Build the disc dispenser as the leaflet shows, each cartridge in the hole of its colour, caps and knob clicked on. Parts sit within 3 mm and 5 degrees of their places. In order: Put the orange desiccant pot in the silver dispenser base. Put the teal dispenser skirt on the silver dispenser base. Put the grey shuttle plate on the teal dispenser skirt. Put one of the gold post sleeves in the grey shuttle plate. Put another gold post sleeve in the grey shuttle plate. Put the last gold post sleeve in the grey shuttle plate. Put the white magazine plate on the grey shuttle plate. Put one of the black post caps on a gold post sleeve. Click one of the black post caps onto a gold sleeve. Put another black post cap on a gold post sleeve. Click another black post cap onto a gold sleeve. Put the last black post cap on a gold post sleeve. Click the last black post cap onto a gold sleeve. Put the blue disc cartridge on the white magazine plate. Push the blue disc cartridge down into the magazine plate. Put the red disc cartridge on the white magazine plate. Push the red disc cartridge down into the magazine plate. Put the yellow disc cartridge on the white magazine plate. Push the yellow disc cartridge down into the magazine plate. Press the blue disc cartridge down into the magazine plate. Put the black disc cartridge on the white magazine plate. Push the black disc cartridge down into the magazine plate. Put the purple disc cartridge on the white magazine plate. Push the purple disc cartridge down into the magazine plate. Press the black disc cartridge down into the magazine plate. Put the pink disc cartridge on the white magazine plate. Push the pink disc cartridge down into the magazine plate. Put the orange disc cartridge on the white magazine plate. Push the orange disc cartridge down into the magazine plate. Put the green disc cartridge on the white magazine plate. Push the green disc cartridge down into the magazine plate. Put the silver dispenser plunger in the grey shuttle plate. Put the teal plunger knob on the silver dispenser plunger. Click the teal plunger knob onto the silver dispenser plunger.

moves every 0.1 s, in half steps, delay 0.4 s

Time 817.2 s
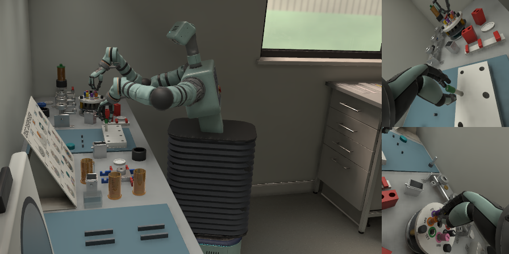C519 R383644798500600500418500442000t514534604i518544604m503544604e444647847 L412657713500600500582500443026t512480605i520442606m505441605e480609644

Li499507500m500505500
Lt500495500i499506499m500505500
Lt500495500m500505500
Lt500497500i500502500m500505500
Lt501497499i500502500m500500499
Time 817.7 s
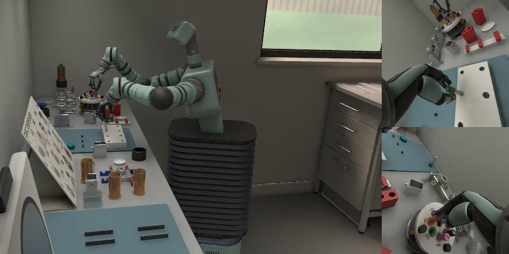C519 R383644798500600500418500442000t514534604i518544604m503544604e444647847 L412657714500600500582500443018t513476605i521446606m505444605e480609644

Lt501493497i499505498m500501498
Lt501491497i499506498
Lm500502499
R505492512 L502486501m500503500
